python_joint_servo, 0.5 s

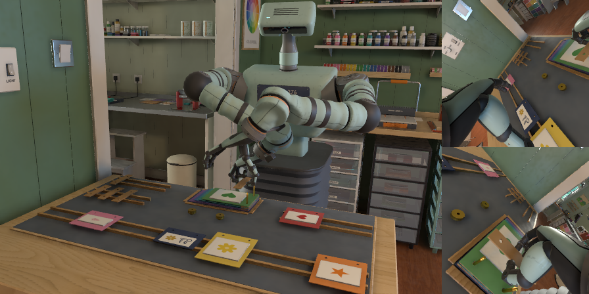R joints 104 20 -100 101 -129 128 -36, 379 -46 851, 0 -4 -100, 2 -100 4, 10, tips 14 23 90, 15 55 91, 5 37 55. L joints 86 31 -55 63 124 -82 -26, 600 0 965, 8 -3 -100, 2 100 -3, 81, tips 13 26 94, 18 -104 95, 3 -105 96. Torso joints 211. Base. Camera 1476 342 1267, -89 -38 -24, -39 92 2
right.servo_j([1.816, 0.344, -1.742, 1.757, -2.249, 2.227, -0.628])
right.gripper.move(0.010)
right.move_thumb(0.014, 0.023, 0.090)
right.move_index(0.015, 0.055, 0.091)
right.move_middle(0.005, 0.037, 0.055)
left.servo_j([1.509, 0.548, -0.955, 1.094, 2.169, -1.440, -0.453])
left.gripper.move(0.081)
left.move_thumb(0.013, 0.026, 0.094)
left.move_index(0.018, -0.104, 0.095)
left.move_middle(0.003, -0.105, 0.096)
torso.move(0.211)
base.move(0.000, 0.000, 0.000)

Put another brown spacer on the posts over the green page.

right.servo_j([1.813, 0.297, -1.740, 1.701, -2.246, 2.220, -0.633])
right.gripper.move(0.000)
right.move_thumb(0.014, 0.025, 0.089)
right.move_index(0.015, 0.050, 0.089)
left.servo_j([1.502, 0.548, -0.956, 1.087, 2.147, -1.416, -0.446])
left.move_middle(0.004, -0.105, 0.096)
